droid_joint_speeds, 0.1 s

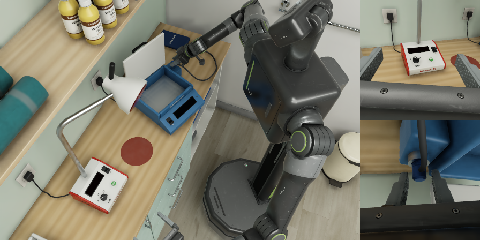R joints -38 59 104 10 -34 68, 301 -601 127, 55 -36 -75, 55 84 0, 34. L joints 20 28 66 -66 63 -93, 625 259 252, 54 -84 -7, -84 -54 -5, 110. Torso joints 890. Camera 602 582 1425, -15 -52 -84, -96 27 0

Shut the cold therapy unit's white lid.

[-0.33, 0.69, 0.47, -0.05, -0.17, 0.82, 1.00, 0.01, 0.00, -0.01, 0.00, 0.00, 0.00, 0.00, 0.000]
